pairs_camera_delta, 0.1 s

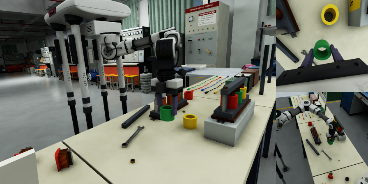R 111 69 598, 7 97 24, 72 11 -69, 53. Base. Camera 312, -7 -97 -25

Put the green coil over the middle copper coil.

position x=+12 y=-31 z=+48 rotation rx=+0.3 ry=-0.1 rz=+0.2 grip=-10 | base forward=+0 left=+0 turn_left=+0.0
